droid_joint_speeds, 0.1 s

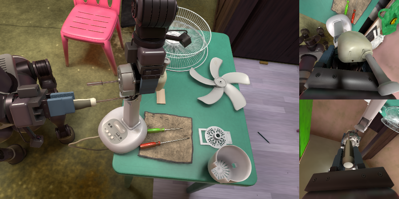R joints 109 3 -117 81 -54 -42 -51, 521 333 1035, 21 98 -5, -77 13 -63, 25. L joints 64 102 -72 103 107 -58 91, 531 518 1053, 20 -15 -97, 96 -18 22, 74. Torso joints 247. Camera 788 368 1447, -42 30 -86, 43 90 10

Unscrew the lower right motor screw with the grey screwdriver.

[-0.02, 0.11, 0.00, 0.13, -0.05, -0.02, -0.01, 1.00, 0.00, -0.01, 0.00, -0.03, -0.05, -0.01, 0.04, 0.31, 0.001]
